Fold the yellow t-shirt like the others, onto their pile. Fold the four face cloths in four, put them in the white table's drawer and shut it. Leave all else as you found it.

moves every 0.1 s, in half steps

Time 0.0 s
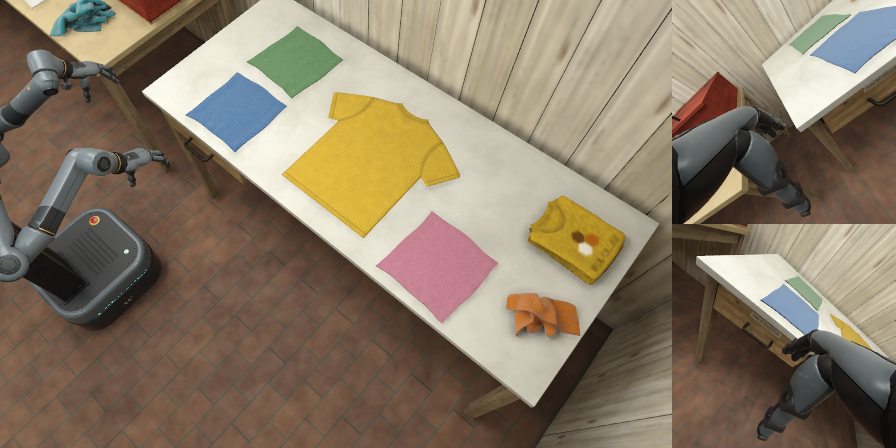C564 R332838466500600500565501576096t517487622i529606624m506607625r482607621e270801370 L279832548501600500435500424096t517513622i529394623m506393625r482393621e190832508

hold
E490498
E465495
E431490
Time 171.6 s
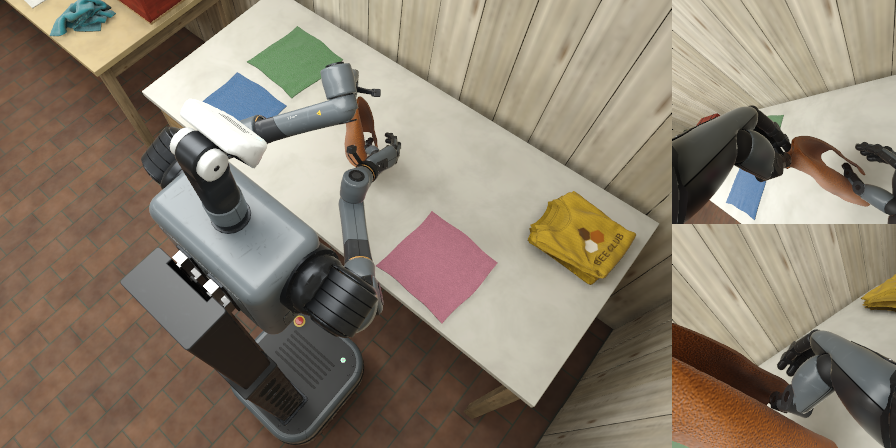C564 R519807470486542590599500516035t517521623i526572625m506572624r485573621e504774337 L500767473500600500491500400000t516456621i525441625m506438626r487448621e417759436

hold
hold
hold
hold
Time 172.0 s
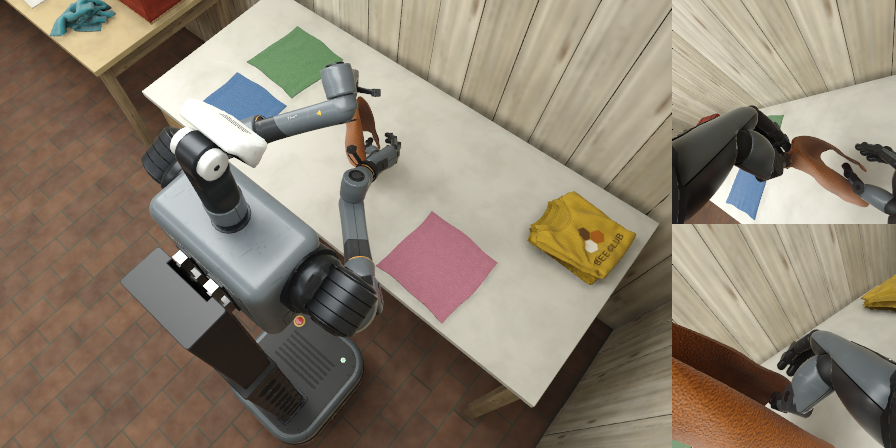C564 R519807470486542590599500516035t517521623i526572625m506572624r485573621e504774337 L500767474500600500491500400000t516456621i525441625m506438626r487448621e417759436

hold
hold
hold
R500500500
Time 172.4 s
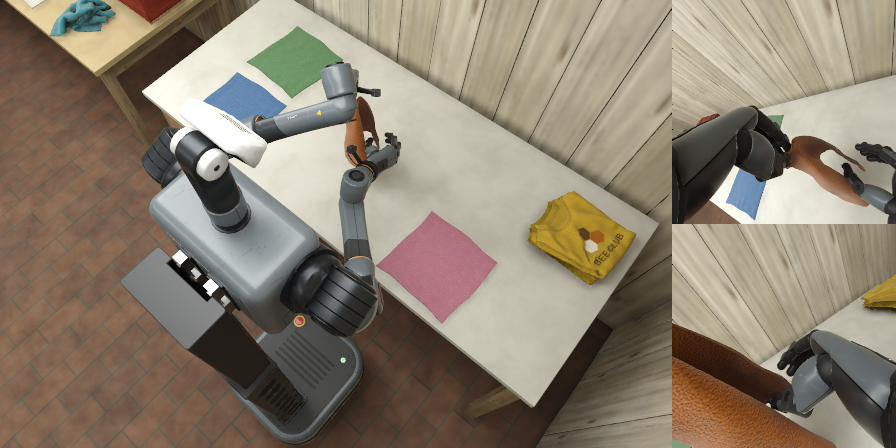C564 R519807470486542590599500516035t517521623i526572625m506572624r485573621e504774337 L500767474500600500491500400000t516456621i525441625m506438626r487448621e417759436

hold
hold
hold
hold
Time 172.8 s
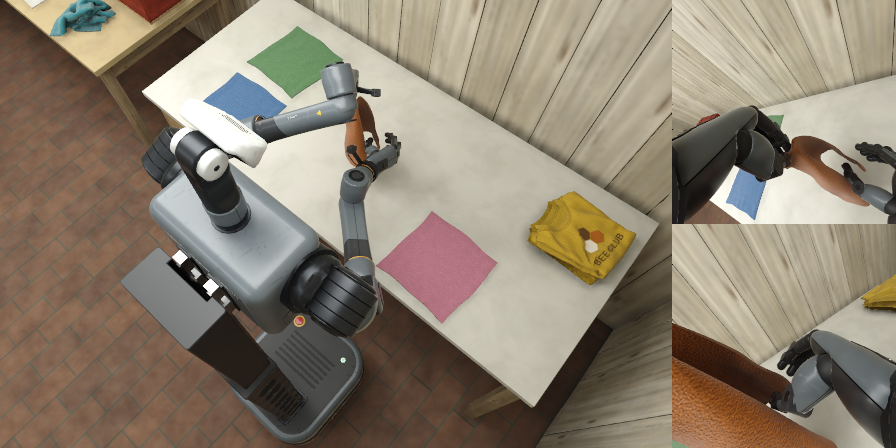C564 R519807470486542590599500516035t517521623i526572625m506572624r485573621e504774337 L500767473500600500491500400000t516456621i525441625m506438626r487448621e417759436

hold
hold
hold
hold
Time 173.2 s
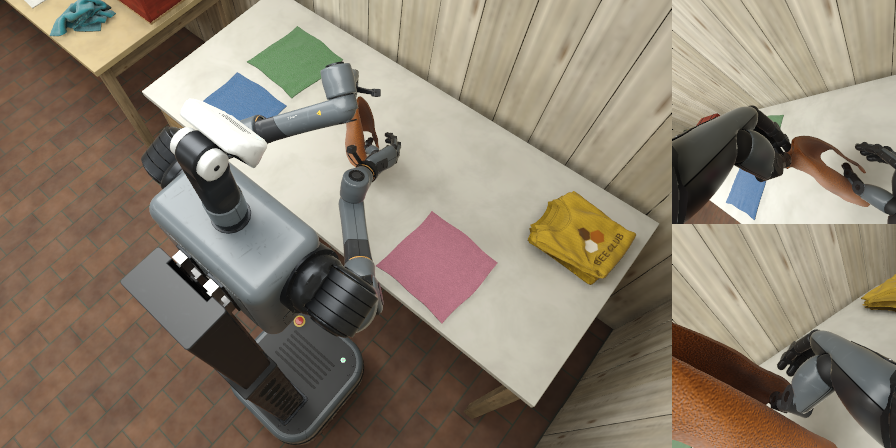C564 R519807470486542590599500516035t517521623i526572625m506572624r485573621e504774337 L500767474500600500491500400000t516456621i525441625m506438626r487448621e417759436

hold
hold
hold
hold
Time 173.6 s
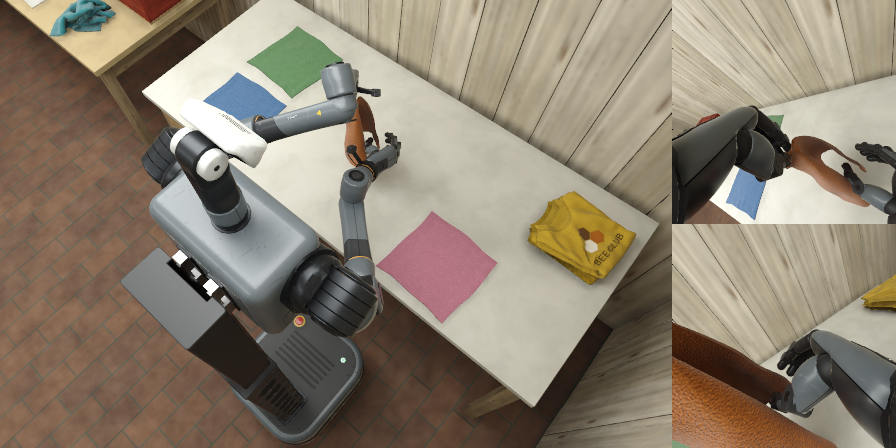C564 R519807470486542590599500516035t517521623i526572625m506572624r485573621e504774337 L500767474500600500491500400000t516456621i525441625m506438626r487448621e417759436

hold
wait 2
Rt500505500i500495500m500495500r500495500
Rt500510500
Rt500506500i500495500m500495500r500495500
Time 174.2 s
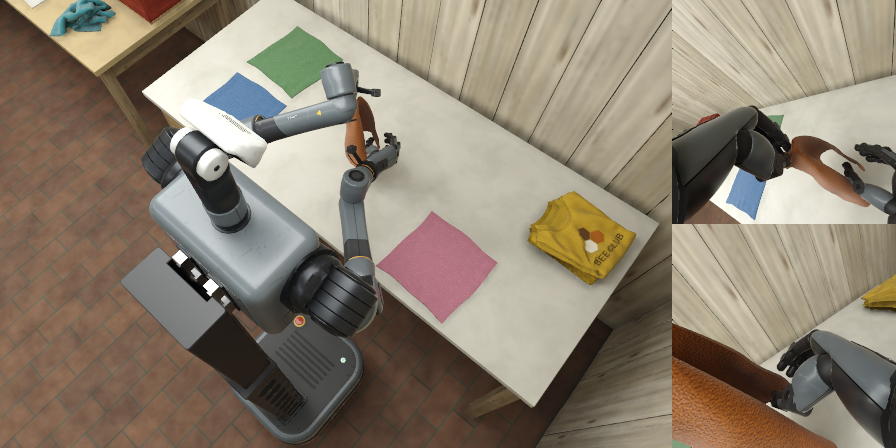C564 R519807470486542590599500516027t517525623i525568625m506569625r485569621e504774337 L500767474500600500491500400000t516456621i525441625m506438626r487448621e417759436

Rt500503500i500495500m500495500r500495500
Rt500502500i500496500m500495500r500495500
Rt501507499i500496499m500498500
Rt500500501i500498500m500498500
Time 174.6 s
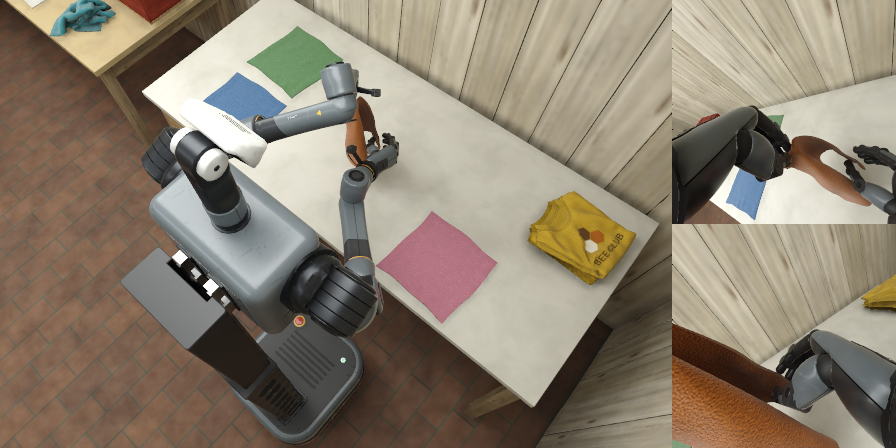C564 R519807470486542590599500516017t517530623i525563625m506564624r486564621e504774337 L500767474500600500491500400000t516456621i525441625m506438626r487448621e417759436

Rt500503499i500497499m500498499
Rt501511496i499492498m500495498r501494500
Rt500504500i500497500m500496500r500495500
Rt500500501i500498501m500497501r500495500
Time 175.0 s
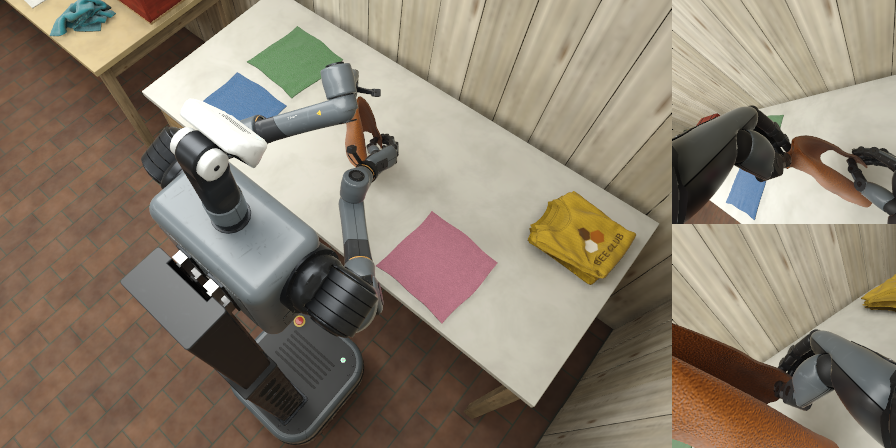C564 R519807470486542590599500516005t518538621i524558623m506560623r486559621e504774337 L500767474500600500491500400000t516456621i525441625m506438626r487448621e417759436

Rt499497502i500500501m500498501r500495500
Rt500501501i500497501m500496501r500495500
Rt500503500i500496500m500495500r500495500
Rt500504500i500495500m500495500r500495500
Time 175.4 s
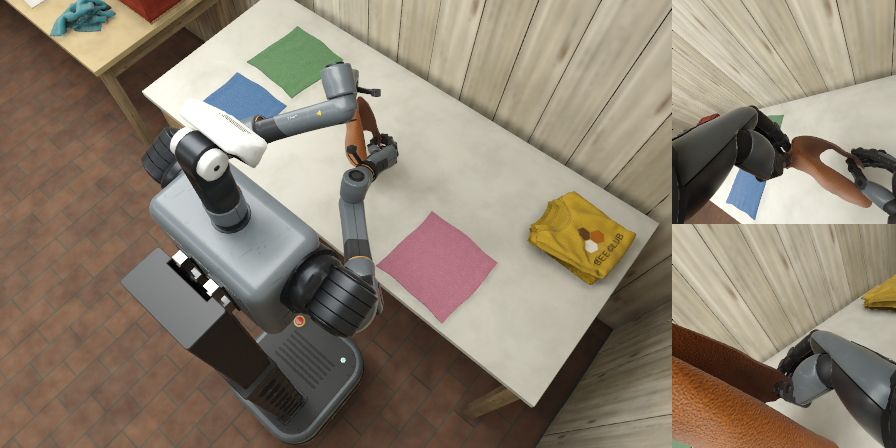C564 R519807470486542590599500516004t517536624i524556625m506556625r487554621e504774337 L500767474500600500491500400000t516456621i525441625m506438626r487448621e417759436

Rt500505500i499494500m500494500r500495500
Ri499494500m500494500r500495500
Ri499492498m500493499
Rt501513496i499491497m500495498
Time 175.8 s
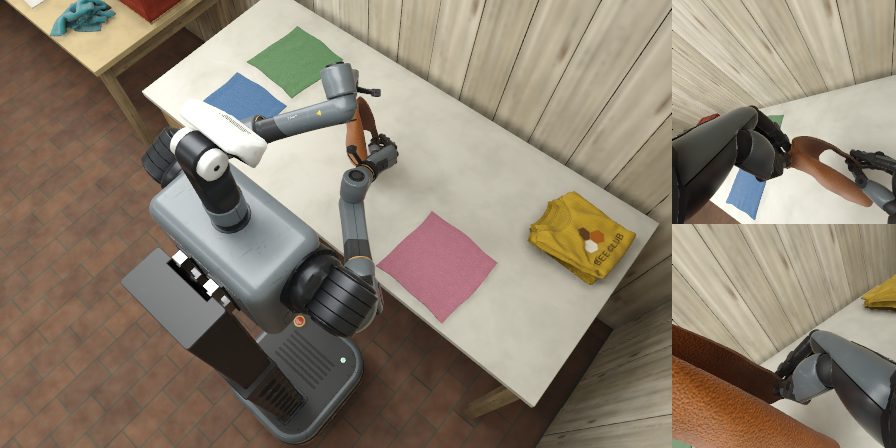C564 R519807470486542590599500516002t517534625i524553626m506552626r487548621e504774337 L500767474500600500491500400000t516456621i525441625m506438626r487448621e417759436

Rt503528489i499483493m500491495
Rt505541479i498476488m500487492
Rt506543478i498474488
Rt506542478m500486492
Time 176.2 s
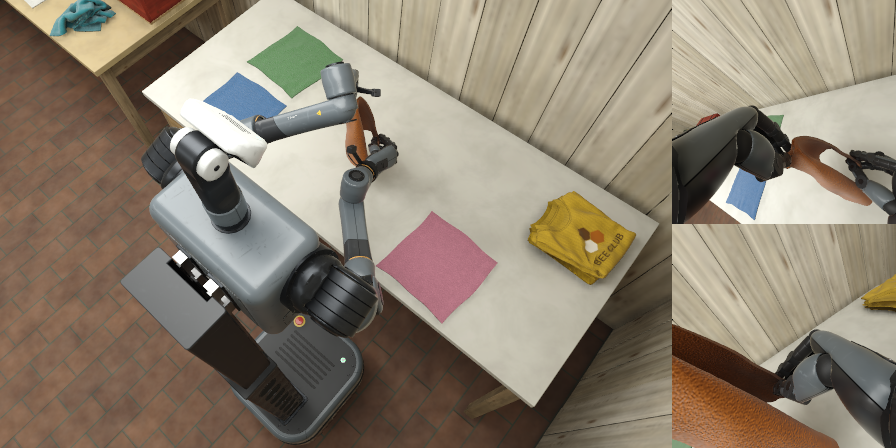C564 R519807470486542590599500516000t517536625i524552625m506553626r487548621e504774337 L500767474500600500491500400000t516456621i525441625m506438626r487448621e417759436

hold
hold
Rt506543478
hold
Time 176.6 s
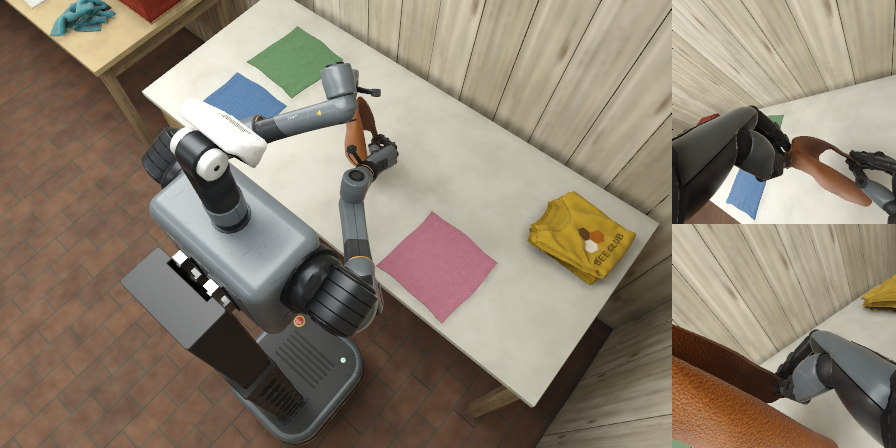C564 R519807470486542590599500516000t517536625i524552625m506553626r487548621e504774337 L500767474500600500491500400000t516456621i525441625m506438626r487448621e417759436

hold
Rm500485492
Ri498474487
hold
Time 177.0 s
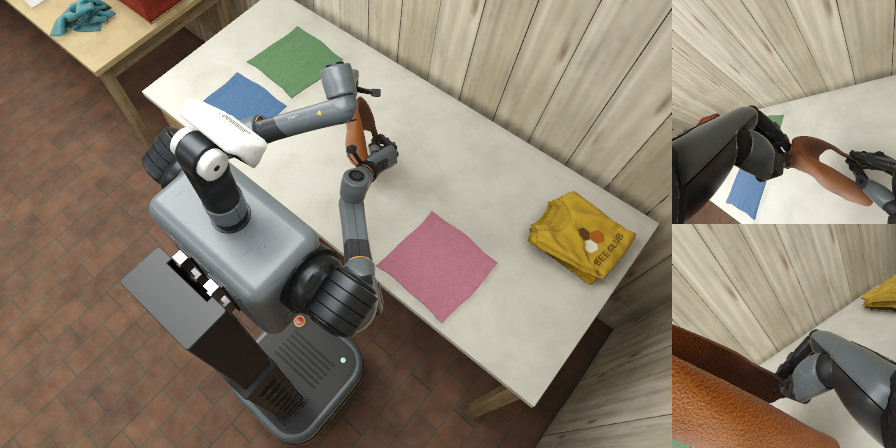C564 R519807470486542590599500516000t517536625i524552625m506553626r487548621e504774337 L500767474500600500491500400000t516456621i525441625m506438626r487448621e417759436

hold
hold
hold
hold
hold
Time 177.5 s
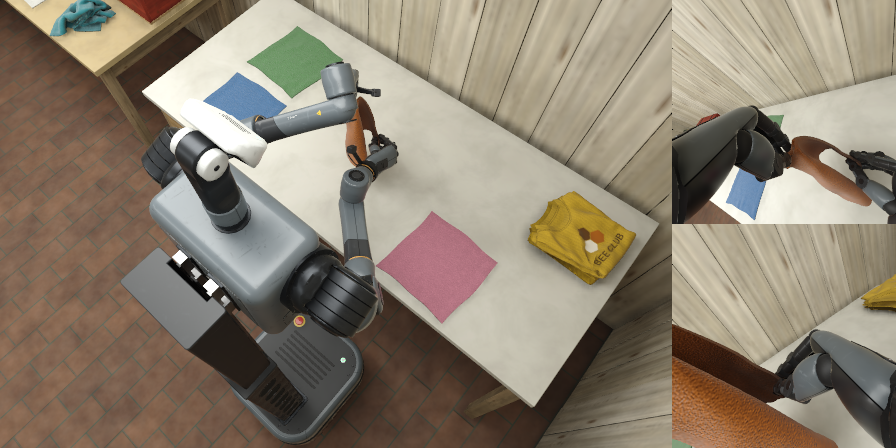C564 R519807470486542590599500516000t517536625i524552625m506553626r487548621e504774337 L500767474500600500491500400000t516456621i525441625m506438626r487448621e417759436

R503498495496496498500 L499498498500502500500
R505494490493494495500 L497498500500504500500
R507492486492492494500 L497500500500504500500
R508490485491492492500 L496500498500506500500
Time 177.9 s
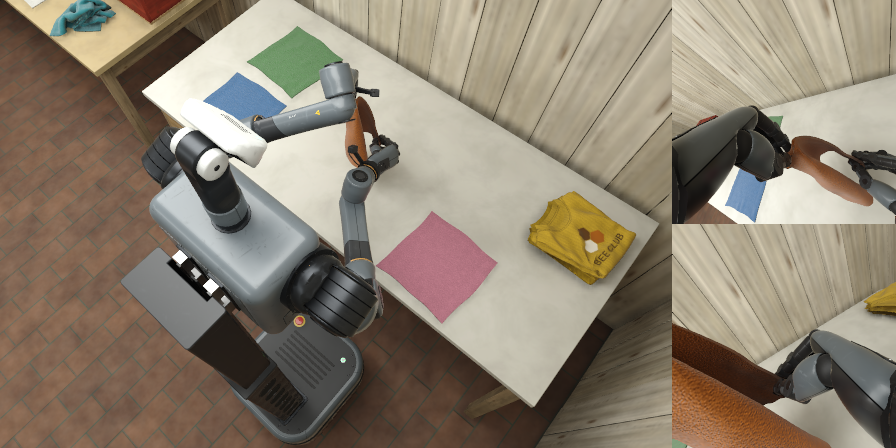C564 R520806468484546587598498519000t517536625i524552625m506553626r487548621e505774335 L499767474500600500489500401000t516456621i525441625m506438626r487448621e416759436

R508490482488492492500 L496498498500506500500
R508488482488490492500 L494498500500506500500
R508488482488490492500e525500481 L494500500500508500500
R507486481486490491500e545494482 L493500498500508500500
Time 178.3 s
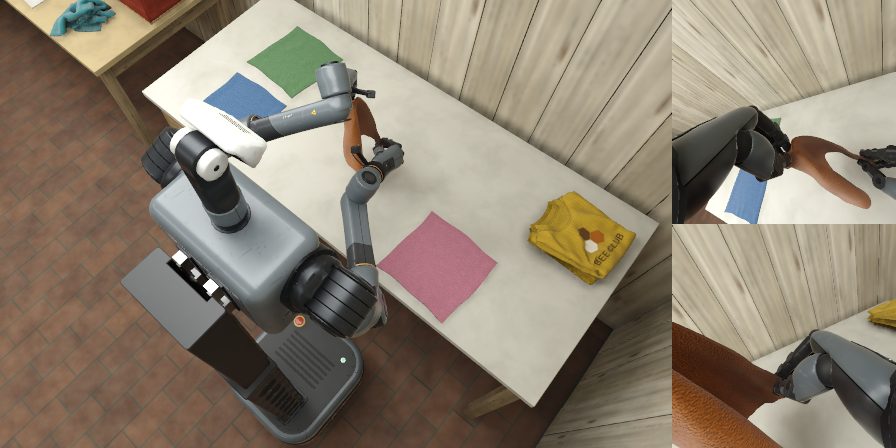C564 R521804464481555581596494527000t517536625i524552625m506553626r487548621e508775330 L498767473500600500484500401000t516456621i525441625m506438626r487448621e414759436

R507482481486488491500e556490483 L493498498500508500500
R507482481486488491500e549492484 L493500498500510500500
R507482478485488489500 L492500497500510500500
R504480478484486488500 L489500496500510500500e479496503
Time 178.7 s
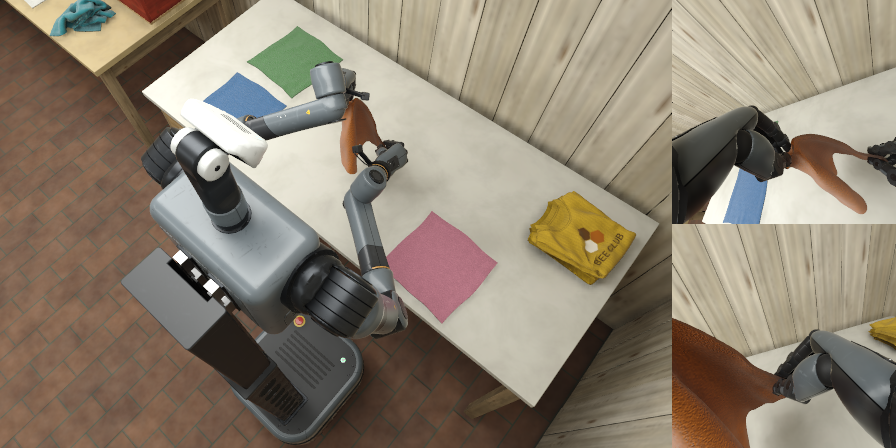C564 R523801459479565573593490535000t517536625i524552625m506553626r487548621e518773327 L497767473500600500477500403000t516456621i525441625m506438626r487448621e410759436

R503478476482486489500 L489498496500510500500
R503478476482486489500 L488500495499512498500
R503476476482486489500 L488500495499514498500
R503474473482486489500 L486500496500516500500
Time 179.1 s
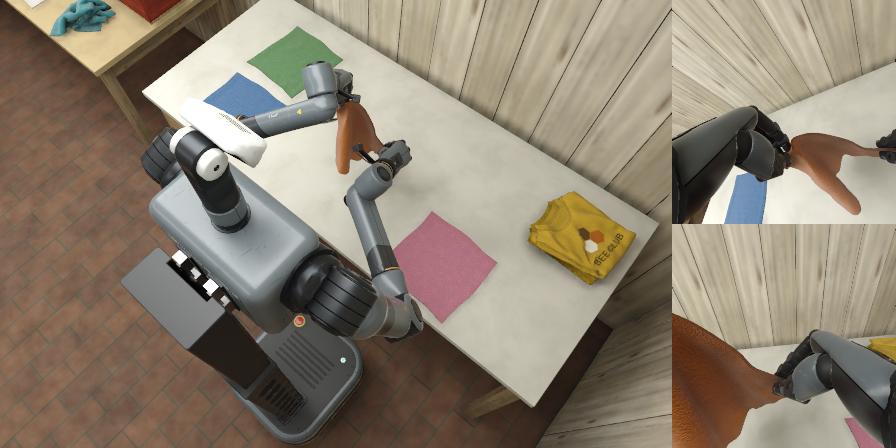C564 R524797454478575562588488546000t517536625i524552625m506553626r487548621e526771324 L494767472501600500469500405000t516456621i525441625m506438626r487448621e405759436

R501472470481486487500 L482502494498516501500
R499470472481484487500 L481502493500516500500
R498468473481484487500 L481502493500516500500
R495468473481484487500 L482502492500516500500
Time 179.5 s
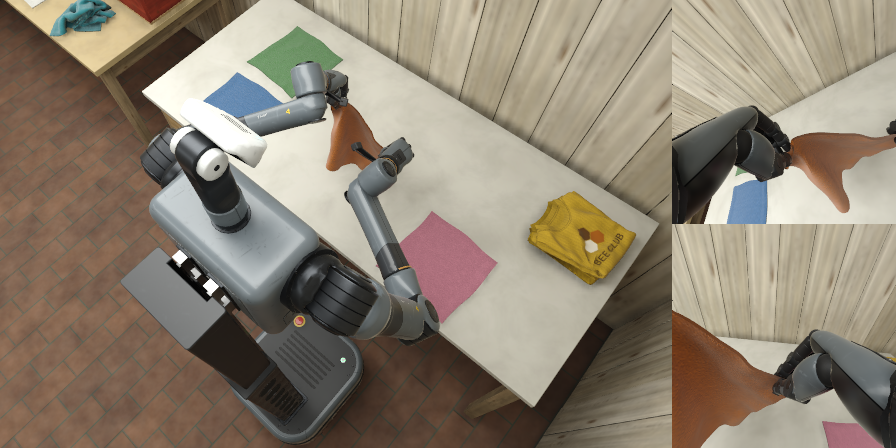C564 R524791447479585548581487558000t517536625i524552625m506553626r487548621e534767322 L490767471500600500457500410000t517456621i525441625m506438626r487448621e398758435

R492470475482486489500e535476504 L481502493500516500500
R490470477482486489500 L481504490500516500500
R489470481482486489500 L481504490500516500500
R484472485482486489500 L482502492500516500500
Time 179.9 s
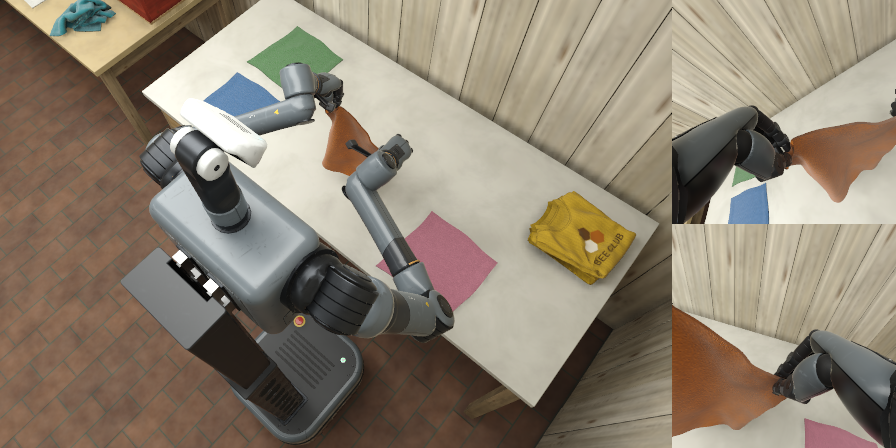C564 R522786442482592536574488566000t517536625i524552625m506553626r487548621e540762323 L487768469500600500448500415000t517456621i525440625m506439625r487448621e392758433

R483472486482486489500 L482502492500516500500
R483474486482486489500 L484504490500514500500
R484474485484486488500 L482504489498514501500i498523490
R484476485485488489500 L482504489498514501500
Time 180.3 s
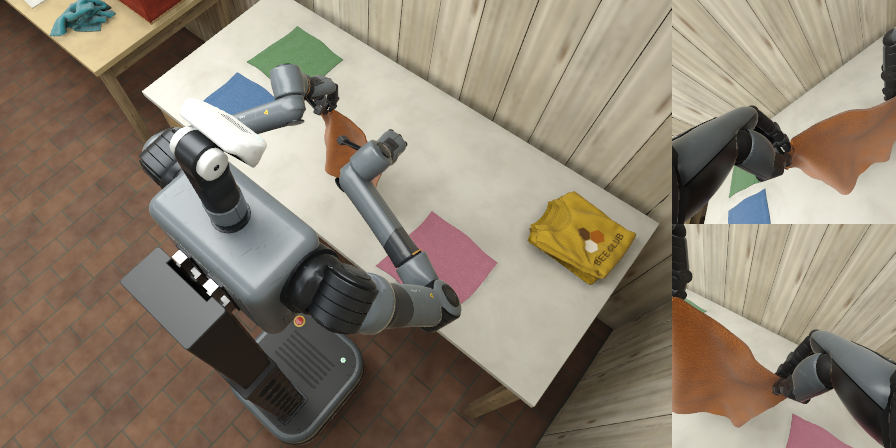C564 R519780438487597522566491575000t517536625i524552625m506553626r487548621e543758328 L483769467500600500439500421000t517456621i525440625m506439625r487448621e386757430

R484478485485488492500 L484502490500512500500
R484478488485488492500 L485504489499512498500
R485480489486490491500 L485504492500510500500t505471484
R485480489488490492500 L485502492500510500500
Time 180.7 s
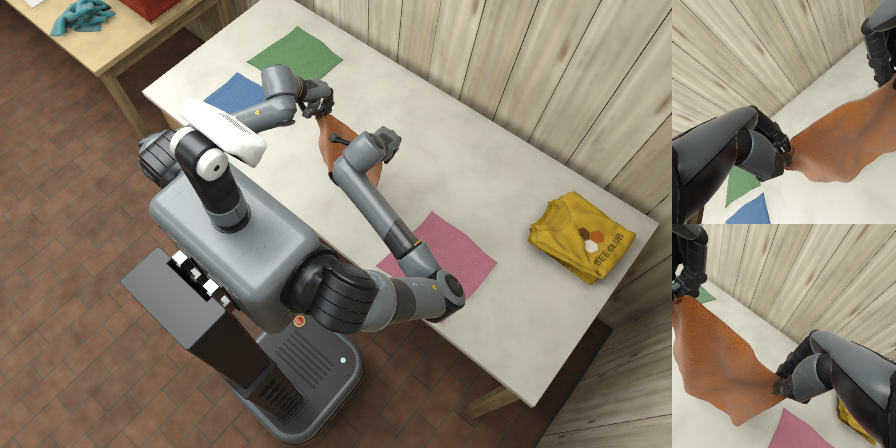C564 R515775434494599510558496581000t517536625i524552625m506553626r487548621e545756332 L479770465500600500431500428000t517456621i525441625m506439625r487448621e380756428

R488482489489490494500e514480519 L488502492500510500500
R488484489489492494500e519474518 L489502491500510500500
R491486489489494494500e513478518 L491504492500508500500
R491486492493494495500 L490504495500506500500
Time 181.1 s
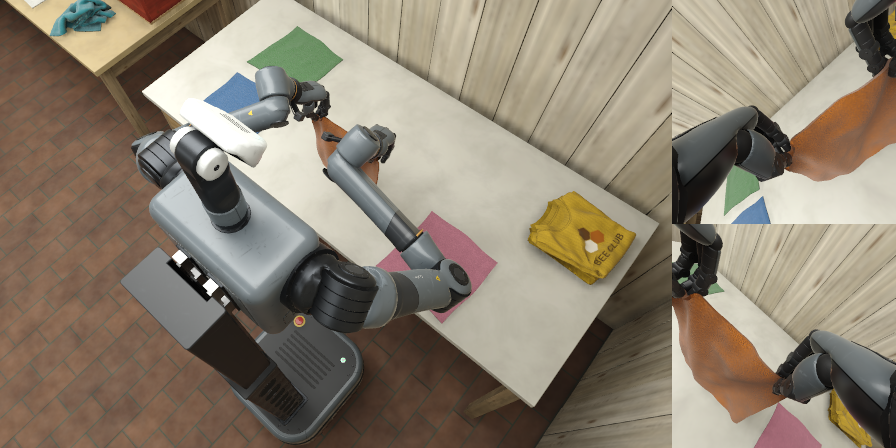C564 R513772431499600501553499585000t517536625i524552625m506553626r487548621e548751336 L477770463500600500426500433000t517456621i525441625m506439625r487448621e377755426

R493492495496494498500
hold
hold
hold
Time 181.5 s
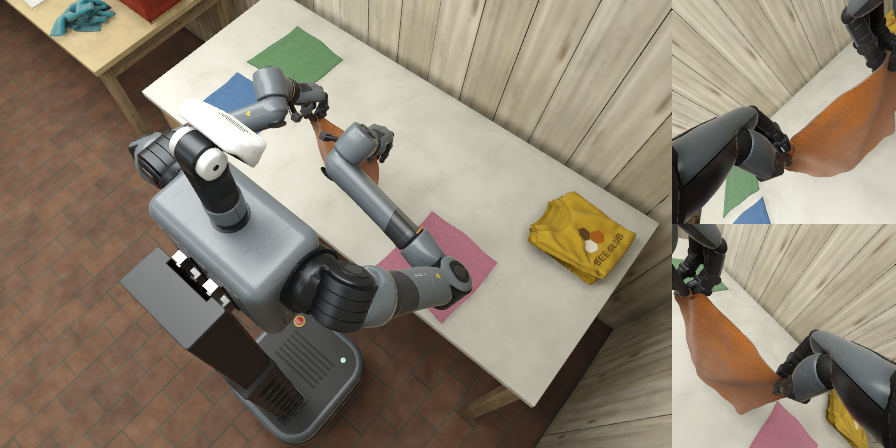C564 R512771431500600500551500586000t517536625i524552625m506553626r487548621e548750337 L476771463500600500425500434000t517456621i525441625m506439625r487448621e376755425

hold
L499498498
hold
hold
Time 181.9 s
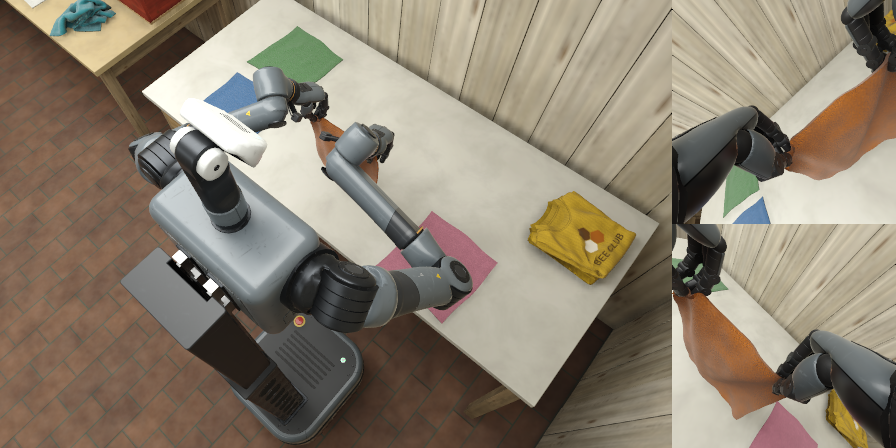C564 R512771431500600500551501586000t517536625i524552625m506553626r487548621e548750337 L476770463500600500425500434000t517456621i525441625m506439625r487448621e376755425

hold
hold
hold
hold
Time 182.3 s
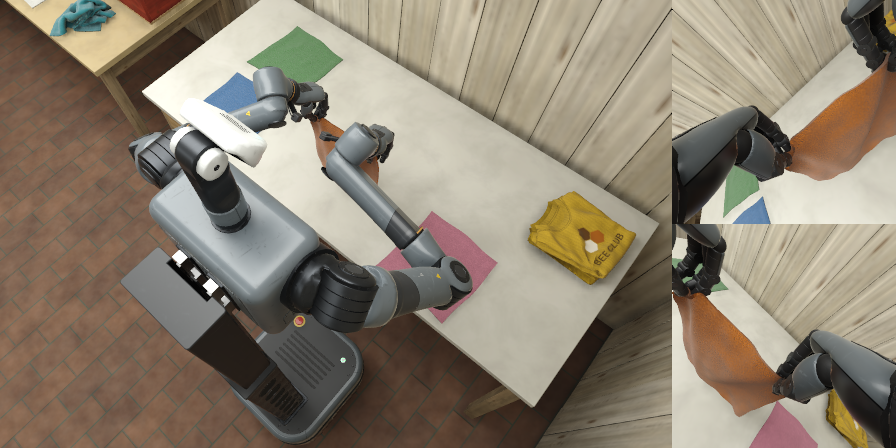C564 R512771431500600500551501586000t517536625i524552625m506553626r487548621e548750337 L476770463500600500425500434000t517456621i525441625m506439625r487448621e376755425

hold
hold
hold
hold
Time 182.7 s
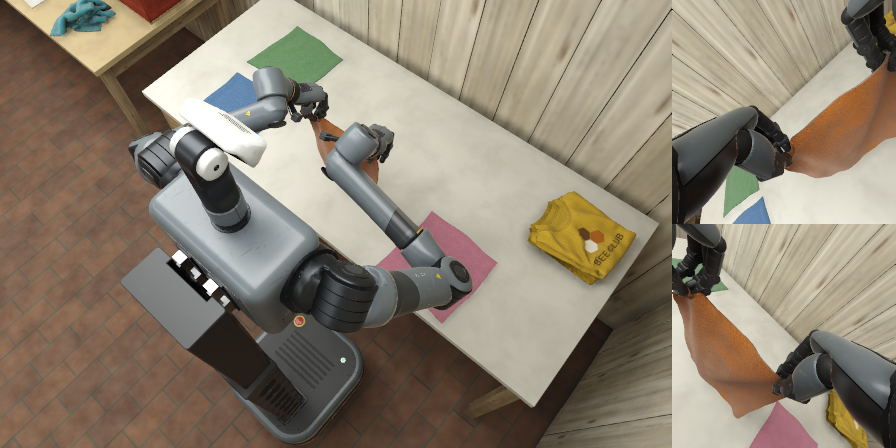C564 R512771431500600500551501586000t517536625i524552625m506553626r487548621e548750337 L476770463500600500425500434000t517456621i525441625m506439625r487448621e376755425

hold
hold
hold
hold
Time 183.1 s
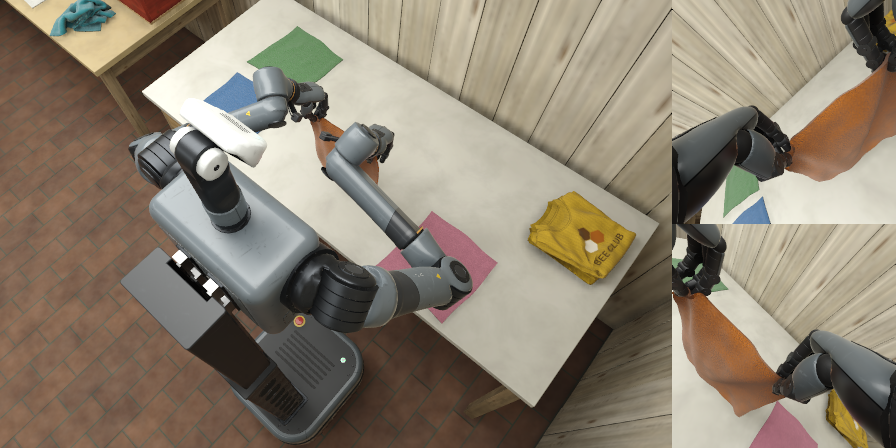C564 R512771431500600500551501586000t517536625i524552625m506553626r487548621e548750337 L476770463500600500425500434000t517456621i525441625m506439625r487448621e376755425

hold
hold
hold
hold
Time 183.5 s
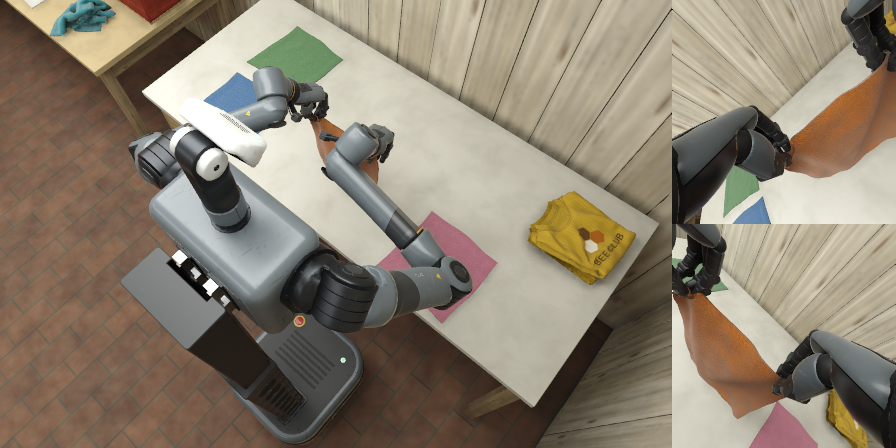C564 R512771431500600500551501586000t517536625i524552625m506553626r487548621e548750337 L476770463500600500425500434000t517456621i525441625m506439625r487448621e376755425

R501498502 L501500502
R505498509 L505500509
R507498518 L509498516
R511498525 L511498525
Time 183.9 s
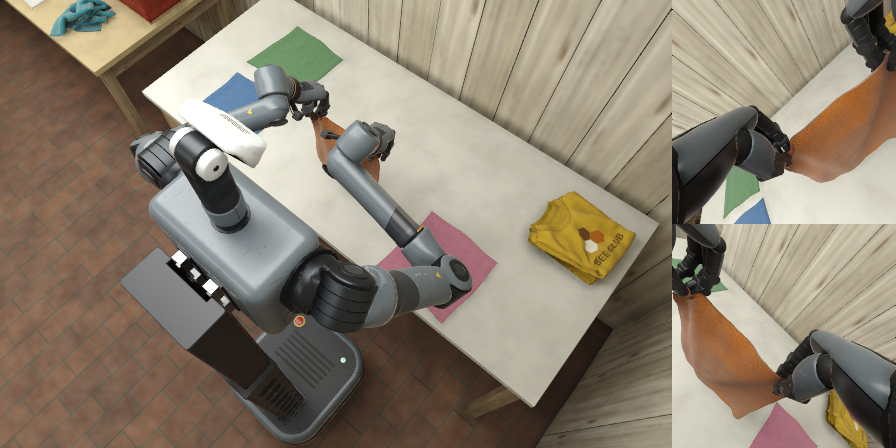C564 R513770433500600500551501586000t517536625i524552625m506553626r487548621e548750338 L477770465500600500425500434000t517456621i525441625m506439625r487448621e377755426

R514498528 L512498529
R515496532 L513498531500502500500
R516496534 L515496532
R517496535502502499500 L517496535
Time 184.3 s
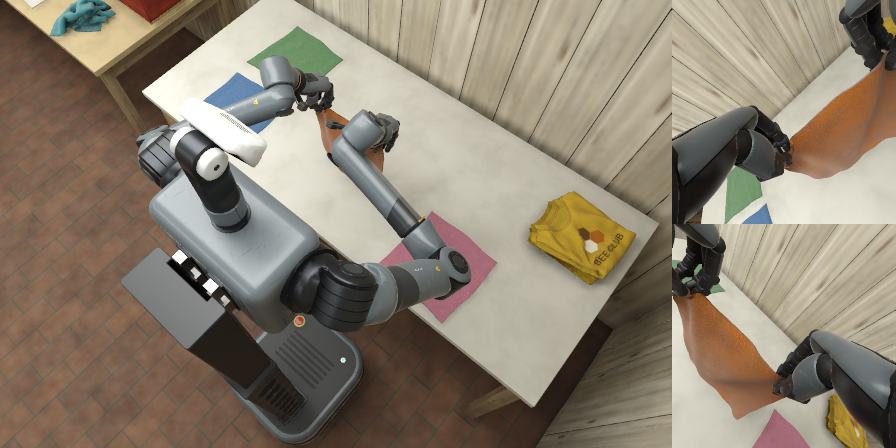C564 R516770439500600499551501586000t517536625i524552625m506553626r487548621e547748342 L480770471500600500425500434000t517456621i525441625m506439625r487448621e380754430

R519496537 L517496538
R520496541 L520498541
R521496543 L521498543
R521496543 L521496543
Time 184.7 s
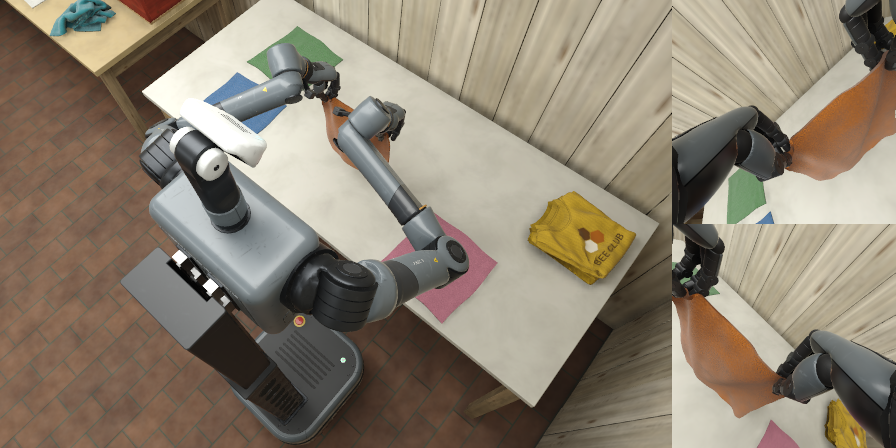C564 R521769448500600500552500586000t517536625i524552625m506553626r487548621e546746348 L484769480500600500425500434000t517456621i525441625m506439625r487448621e386753435

R524496543 L522496544
R524496543 L522496544
R522496544 L524496546
R522496544e497478530 L524496546
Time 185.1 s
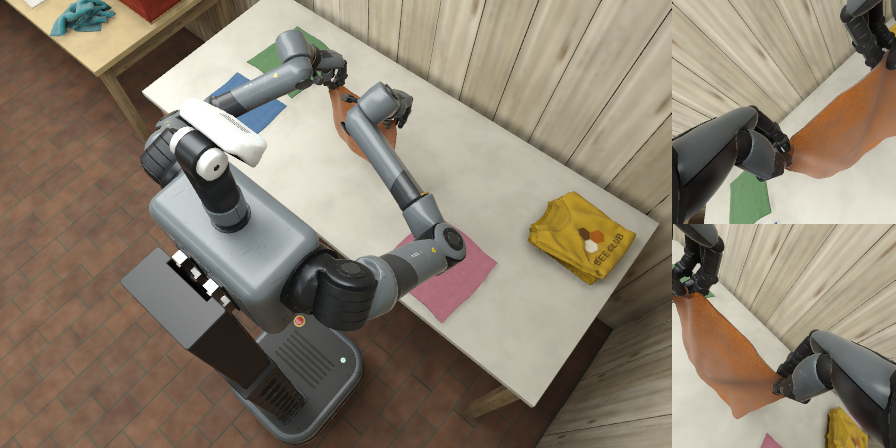C564 R526769458500600500552500586000t517536625i524552625m506553626r487548621e545742354 L489769490500600500425500434000t517456621i525441625m506439625r487448621e393751440

R522498544e495478528 L522498544
R524498543e492480528 L522498544
R524496543e490480528 L523496541
R521498540 L523496538
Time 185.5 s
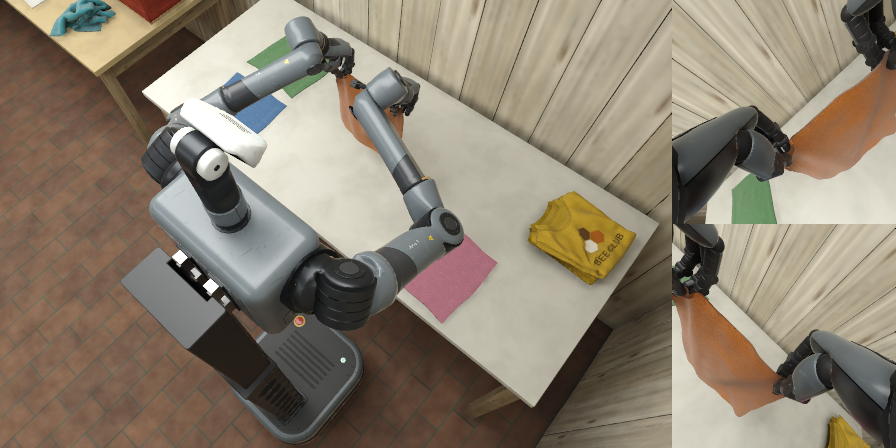C564 R530768466500600500552500586000t517536625i524552625m506553626r487548621e543738360 L493768498500600500424500434000t517456621i525441625m506439625r487448621e400749444

R522498537 L522496537
R519498534 L520498535
R519498531 L518498532
R516498528 L515498529
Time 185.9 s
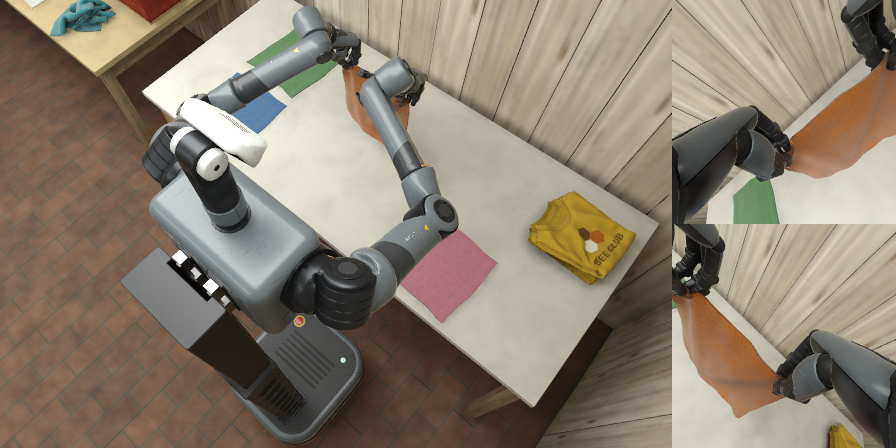C564 R535768475500600500552500586000t517536625i524552625m506553626r487548621e540734366 L498768507500600500424500435000t517456621i525441625m506439625r487448621e406746447

R515498527 L515498527
R513498524 L515498524
R511498519 L511498519
R506500510 L506498510
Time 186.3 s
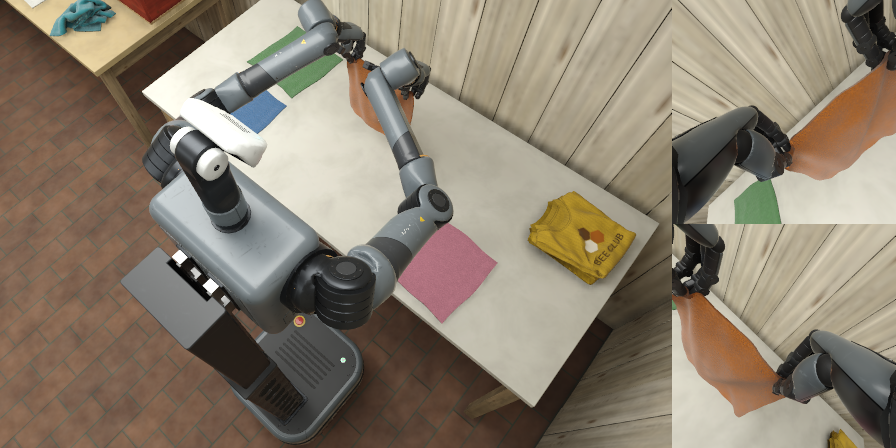C564 R539768481501600500552500586000t517536625i524552625m506553626r487548621e538731370 L502768512500600500424500435000t517456621i525441625m506439625r487448621e411744449

hold
hold
hold
hold
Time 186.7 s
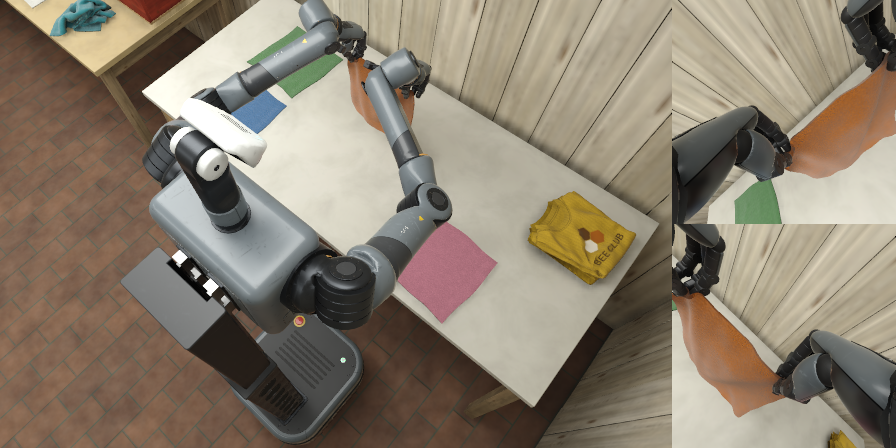C564 R539768481501600500552500586000t517536625i524552625m506553626r487548621e537731370 L502768513500600500424500435000t517456621i525441625m506439625r487448621e411744449

hold
hold
hold
hold
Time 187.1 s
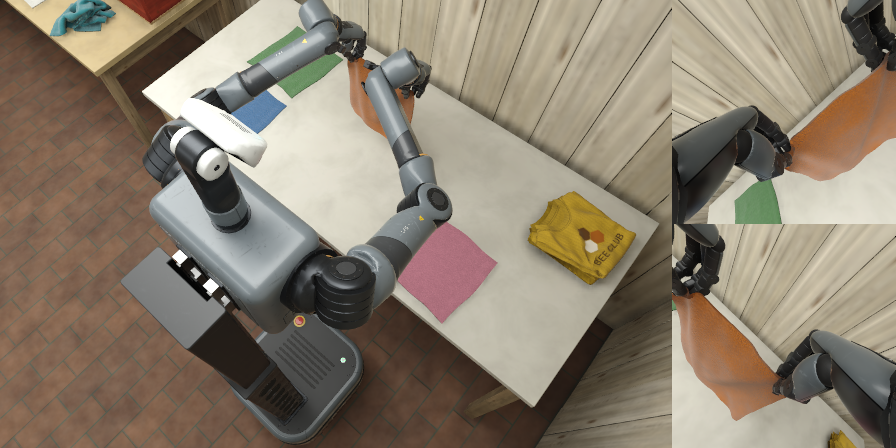C564 R539768481501600500552500586000t517536625i524552625m506553626r487548621e538731370 L502768513500600500424500434000t517456621i525441625m506439625r487448621e411744449

L500502500
R500508500e503506500 L500510500e497506503
R500524500e503522500 L500524500e497520503
R500540500e500538500 L500538500e498536501
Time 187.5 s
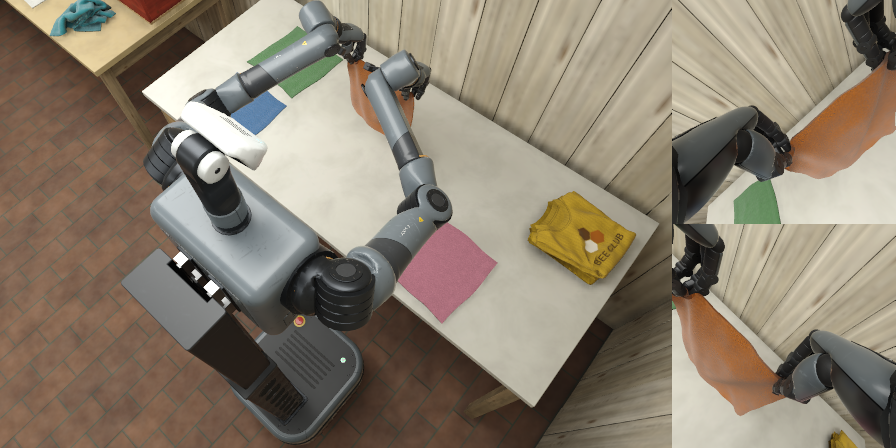C564 R539770481501600500552500586000t517536625i524552625m506553626r487548621e538733370 L502770513500600500424500434000t517456621i525441625m506439625r487448621e411746449

R500550500e497546500 L500550500e500544497
R500548500e497542500 L500550500e500544497
R500542500e500540500 L500542500e500540500
R500538500e501540502 L499536498e501540502
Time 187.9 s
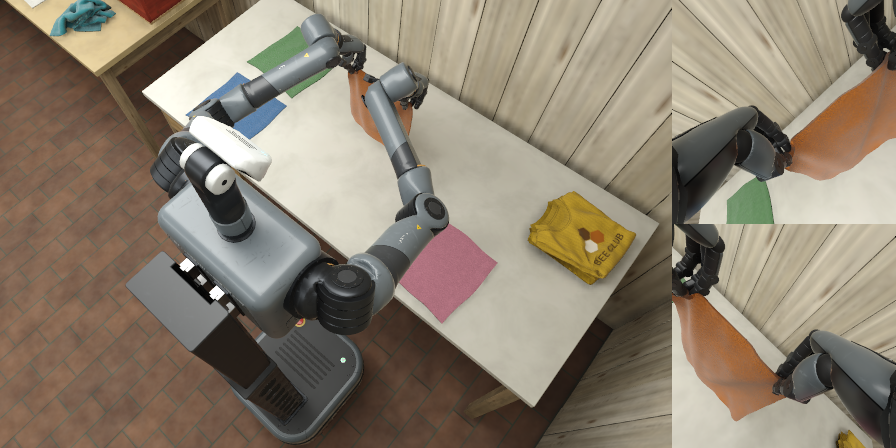C564 R539781481501600500552500586000t517536625i524552625m506553626r487548621e537742370 L502781513500600500424500434000t517456621i525441625m506439625r487448621e411755449

R502540499e500542500 L499538498e501542502
R500540500e500542500 L502542499e500542500
R500542500e500542500 L502542499e500542500
R500542500e500542500 L500540500e500540500
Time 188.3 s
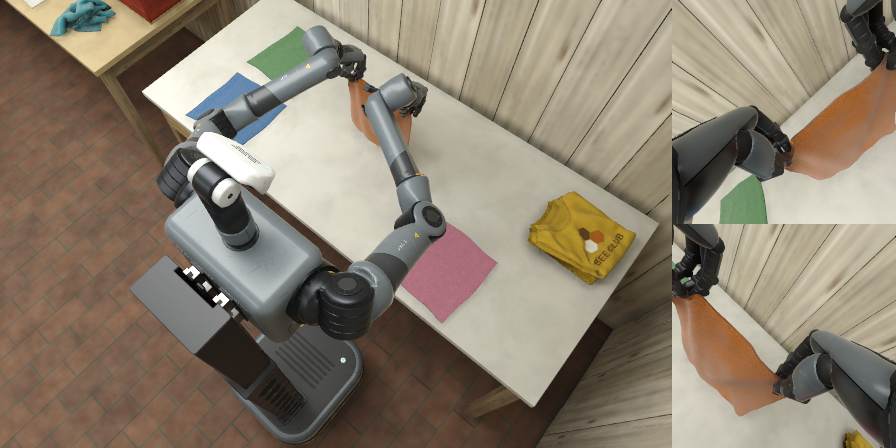C564 R539788481501600500552500586000t517536625i524552625m506553626r487548621e537751370 L502788513500600500424500435000t517456621i525441625m506439625r487448621e411764449

R499536498e500538500 L500536500e501538502
R499524498e503534500 L500526500e501534504
Le501520504
hold
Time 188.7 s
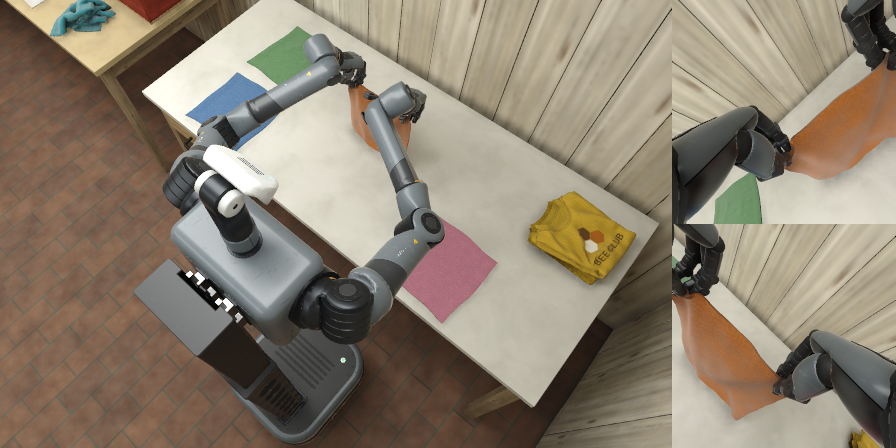C564 R539795481501600500552500586000t517536625i524552625m506553626r487548621e538758370 L502795513500600500424500435000t517456621i525441625m506439625r487448621e411771450

L499498498
R499502498
hold
hold
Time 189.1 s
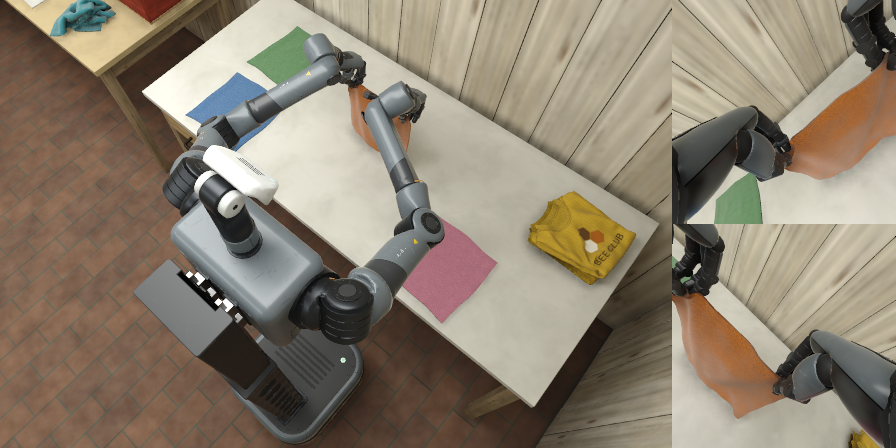C564 R539795481501600500552500586000t517536625i524552625m506553626r487548621e538758370 L502795513500600500424500434000t517456621i525441625m506439625r487448621e411771449

hold
hold
hold
hold
